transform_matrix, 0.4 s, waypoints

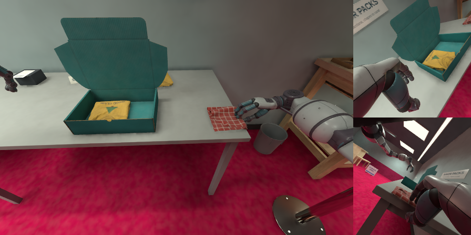R 754 -397 4, 2 66 -75, 3 75 66, 37, tips 21 29 153, 29 87 154, 6 87 155. L 709 573 238, 1 1 -100, -90 43 -1, 59, tips 21 -18 153, 30 -98 155, 6 -98 155. Base. Head -5 42. Camera 247 -7 492, 74 -7 -67, -9 -100 0
right matrix: -0.999 0.030 0.019 0.754 0.035 0.749 0.662 -0.397 0.005 0.662 -0.749 0.004; gripper: 0.037; thumb: 0.021 0.029 0.153; index: 0.029 0.087 0.154; middle: 0.006 0.087 0.155
left matrix: -0.425 -0.905 0.010 0.709 -0.905 0.426 0.006 0.573 -0.010 -0.007 -1.000 0.238; gripper: 0.059; thumb: 0.021 -0.018 0.153; index: 0.030 -0.098 0.155; middle: 0.006 -0.098 0.155
base: 0.000 0.000 0.000
head: -0.089 0.734

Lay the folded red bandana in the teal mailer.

right matrix: -0.999 0.030 0.019 0.754 0.035 0.748 0.663 -0.397 0.006 0.663 -0.748 -0.003; index: 0.029 0.086 0.155; middle: 0.005 0.087 0.155
left matrix: -0.425 -0.905 0.010 0.709 -0.905 0.425 0.006 0.573 -0.010 -0.007 -1.000 0.238; gripper: 0.060
head: -0.090 0.732
